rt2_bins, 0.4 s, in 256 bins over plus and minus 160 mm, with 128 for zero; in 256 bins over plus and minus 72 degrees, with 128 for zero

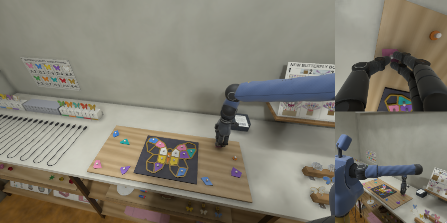R 646 -524 40, 1 0 -100, -96 27 -1, 1, tips 0 -13 176, 15 13 178, -15 9 178. Head -17 38. Camera 138 -34 788, 75 -23 -62, -29 -96 0

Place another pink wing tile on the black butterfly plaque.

0 128 129 143 128 128 128 255 128 128 128 128 128 128 128 128 128 128 128
